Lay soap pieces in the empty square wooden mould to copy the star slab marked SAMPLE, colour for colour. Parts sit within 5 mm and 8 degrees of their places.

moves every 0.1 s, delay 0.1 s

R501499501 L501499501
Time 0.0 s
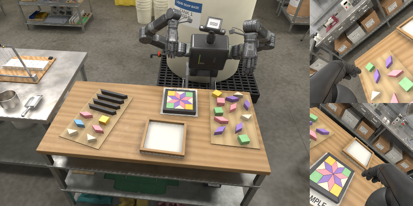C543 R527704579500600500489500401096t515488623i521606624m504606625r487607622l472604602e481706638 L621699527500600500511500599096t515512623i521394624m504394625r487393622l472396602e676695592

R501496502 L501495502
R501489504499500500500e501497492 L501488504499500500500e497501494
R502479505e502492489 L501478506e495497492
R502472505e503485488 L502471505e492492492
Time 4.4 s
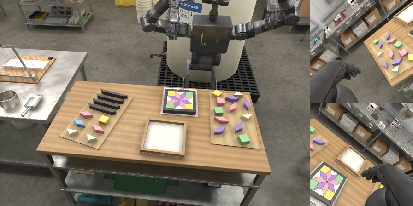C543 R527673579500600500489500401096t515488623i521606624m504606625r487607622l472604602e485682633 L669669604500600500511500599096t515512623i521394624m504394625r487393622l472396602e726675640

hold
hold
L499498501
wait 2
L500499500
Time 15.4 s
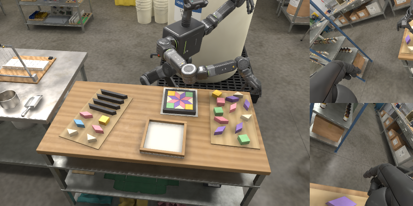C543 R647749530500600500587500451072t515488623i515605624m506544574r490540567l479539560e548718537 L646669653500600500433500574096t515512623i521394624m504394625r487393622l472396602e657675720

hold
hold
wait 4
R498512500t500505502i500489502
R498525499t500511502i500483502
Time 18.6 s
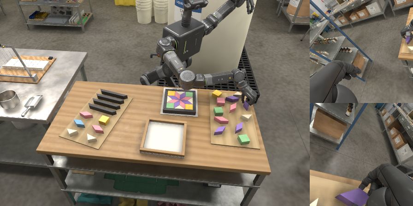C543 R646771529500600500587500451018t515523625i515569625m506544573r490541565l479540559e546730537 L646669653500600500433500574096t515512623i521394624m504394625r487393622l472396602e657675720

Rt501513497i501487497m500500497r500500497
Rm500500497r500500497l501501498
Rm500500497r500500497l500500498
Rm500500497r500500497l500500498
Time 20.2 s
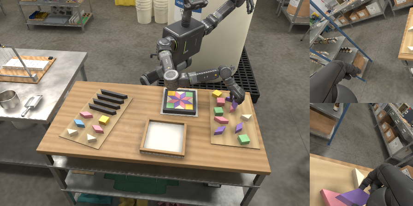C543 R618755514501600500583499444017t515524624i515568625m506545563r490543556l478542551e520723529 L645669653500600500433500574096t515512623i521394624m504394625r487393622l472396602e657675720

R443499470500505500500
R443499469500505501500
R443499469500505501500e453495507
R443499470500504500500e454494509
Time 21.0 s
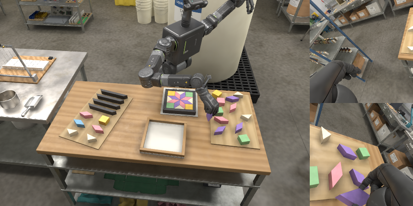C543 R575755491501600500575499434017t515524624i515568625m506545563r490543556l478542551e483721533 L645669653500600500433500574096t515512623i521394624m504394625r487393622l472396602e657675720

R444499470500505500500
R444499470500505500500
R444499470500505501500
R443499469499505501500
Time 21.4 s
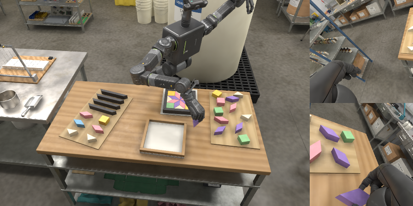C543 R553755479501600501571500429017t515524624i515568625m506545563r490543556l478542551e472720539 L645668653500600500433500574096t515512623i521394624m504394625r487393622l472396602e657675720

R444499469499505500500
R444500470500505500500
R444499470500505500500
R444499470500505500500
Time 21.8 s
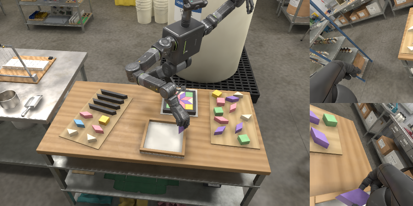C543 R529756466501600500565500424017t515524624i515568625m506545563r490543556l478542551e464718544 L645668653500600500433500574096t515512623i521394624m504394625r487393622l472396602e657675720

R445500470500505500500
R450501473500504500500
R457504477499503501500
R471508484499502501500
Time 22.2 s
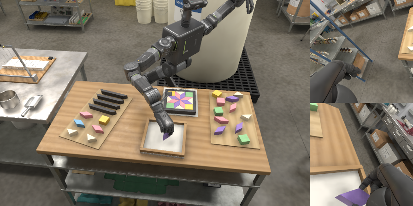C543 R510756456501600500561500421017t515524624i515568625m506545563r490543556l478542551e463718544 L645668653500600500433500574096t515512623i521394624m504394625r487393622l472396602e657675720

R483510490
R493508496
hold
hold
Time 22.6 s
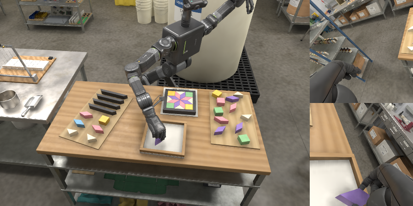C543 R502760451501600500560500420017t515524624i515568625m506545563r490543556l478542551e464719543 L645668653500600500433500574096t515512623i521394624m504394625r487393622l472396602e657675720

R501498501
hold
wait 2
R503498501
hold
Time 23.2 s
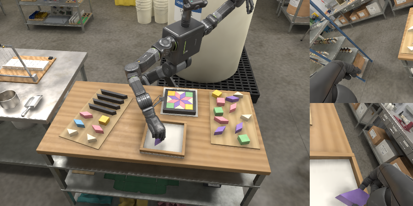C543 R502760451500600500560500420017t515524624i515568625m506545563r490543556l478542551e464719543 L645668653500600500433500574096t515512623i521394624m504394625r487393622l472396602e657675720

R503498501
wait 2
R501499501
R501501501
R501507501501501499500
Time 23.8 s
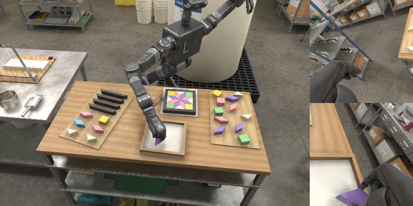C543 R503760452500600500560499420017t515524624i515568625m506545563r490543556l478542551e464719543 L645668653500600500433500574096t515512623i521394624m504394625r487393622l472396602e657675720

R501512502
R502515504
R503513505
R504508506
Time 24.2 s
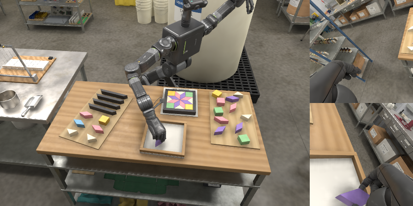C543 R503764452501600501559500419017t515524624i515568625m506545563r490543556l478542551e464720544 L645668653500600500433500574096t515512623i521394624m504394625r487393622l472396602e657675720

R505505507500500500500
R504504506
R503504504
R502504502
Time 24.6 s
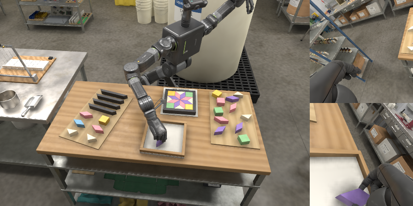C543 R504767454501600501559500419017t515524624i515568625m506545563r490543556l478542551e462719545 L645668653500600500433500574096t515512623i521394624m504394625r487393622l472396602e657675720

R502504502t501509498i501492498
R501502501t500502500i500498500
Rt500499500i500501500
Rt500498500i500501500
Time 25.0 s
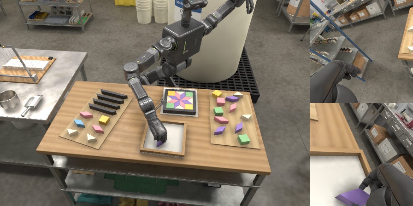C543 R504769455501600501559500419018t515524624i515569625m506545563r490543556l478542551e462720545 L645668653500600500433500574096t515512623i521394624m504394625r487393622l472396602e657675720

Rt500498500i500501500
Rt500498500i500502500
Rt500495500i500506500m500499503r500499502l500499501
Rm500500506r500497503l501497503
Rm500500506r500498506l501498505
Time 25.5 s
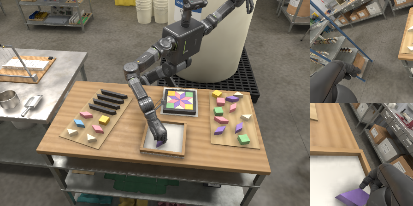C543 R504769455501600501559500419025t515519624i514575625m506544565r490542557l478541551e462720545 L645668653500600500433500574096t515512623i521394624m504394625r487393622l472396602e657675720

Rm500500506r500499504
Rm500499505r500500503l500500502
Rr500500502l500500502
Rm500500502r500500502
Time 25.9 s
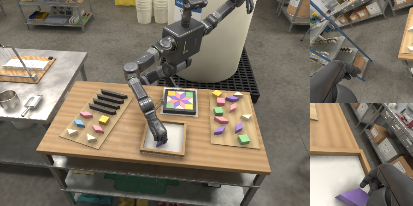C543 R504769455501600501559500419028t515517624i514577625m506543572r490540562l479539556e462720545 L645668653500600500433500574096t515512623i521394624m504394625r487393622l472396602e657675720

Rr500500502l500500502
Rr500500502l500500502
Rm500500501r500500502
R500487501500501500500l501500501
R498471502
R484465508500506500500
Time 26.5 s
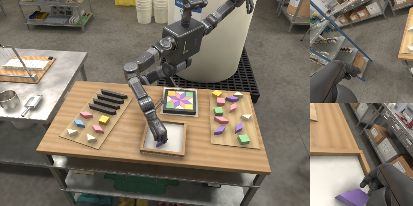C543 R504765455501600501558500419028t515517624i515577625m506543574r490540566l479539559e461719546 L645668653500600500433500574096t515512623i521394624m504394625r487393622l472396602e657675720

R466472516500511500500
R449485524500516501500
R444493527500517500500e463481537
R443498528500518500500
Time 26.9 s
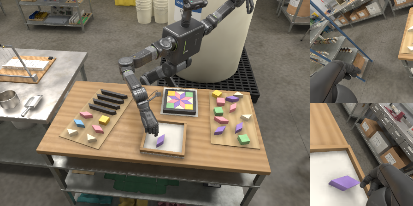C543 R491758461501600500546500411028t515517624i515577625m506543574r490540566l479539559e453714552 L645668653500600500433500574096t515512623i521394624m504394625r487393622l472396602e657675720

R444499527500518500500
R444500527501518501500
R443499526501518500500
R444499526501518500500
